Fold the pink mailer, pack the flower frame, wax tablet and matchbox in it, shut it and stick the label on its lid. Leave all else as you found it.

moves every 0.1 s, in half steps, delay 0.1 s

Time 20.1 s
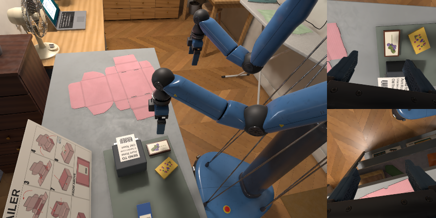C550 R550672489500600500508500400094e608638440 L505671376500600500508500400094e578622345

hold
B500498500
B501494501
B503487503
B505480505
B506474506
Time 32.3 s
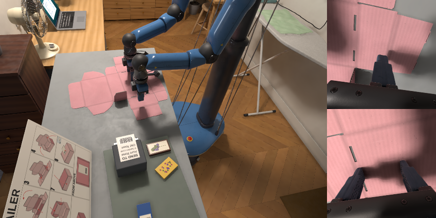C550 R463708489500600500537500407075e523633539 L484699432499600500536500407000e561637452

L591520513
L591520513
L585518512
L550512508
L514504502
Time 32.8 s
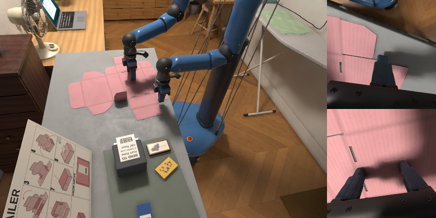C550 R463708489500600500537500407075e523633539 L510704436499600500536500407000e586639459

L499502498
hold
hold
hold
L495518506
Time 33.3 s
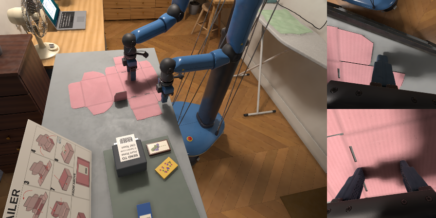C550 R463708489500600500537500407075e523633539 L512705436500600500536500407000e588639459

L491534511
L491526514
L492508516
L494496512
L495486506
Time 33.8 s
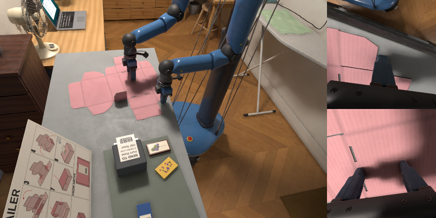C550 R463708489500600500537500407075e523633539 L511709439500600500536500407000e587639459

L493474507
L491466511
L488460521
L484456529
L479462540
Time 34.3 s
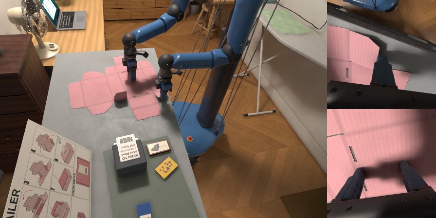C550 R463708489500600500537500407075e523633539 L510701441500600499537499407000e588639459

L475470548
L473480554
L474490556
L477498554
L479508550
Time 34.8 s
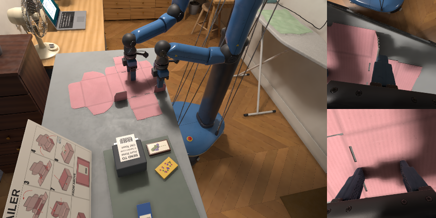C550 R463708489500600500537500407075e523633539 L505693454500600500536500407000e585639457

L480520547
L480530544
L481536539
L483538535
L489540523
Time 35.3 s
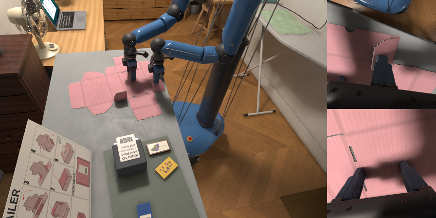C550 R463708489500600500537500407075e523633539 L500699467500600500536500407000e579639457

L494532509
L501500494
R498512504500500500489 L506466481
R480492517 L510450470
R454474531500500500468 L511448467
